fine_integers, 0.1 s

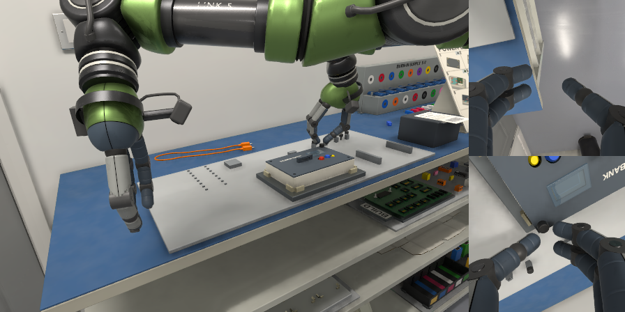R 413 67 78, 29 18 -94, 30 91 27, 13, tips 0 -16 145, 12 15 146, -12 14 146. L 235 545 127, 0 0 -100, -96 28 0, 32, tips 0 25 146, 12 -24 147, -12 -24 147. Base. Camera -104 566 308, 84 -41 -36, -46 -89 -7
41347,6709,7800,4975,28153,3350,1275,0,-1560,14517,1152,1475,14621,-1151,1375,14644,23496,54489,12709,-18876,25097,-68,3151,0,2499,14551,1152,-2358,14676,-1152,-2366,14663,0,0,0

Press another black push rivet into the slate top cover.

41502,5604,8338,4970,28151,3356,1301,0,-1603,14514,1152,1488,14617,-1151,1334,14598,23498,54489,12706,-18876,25096,-66,3182,0,2500,14554,1151,-2426,14720,-1152,-2422,14739,7,10,3
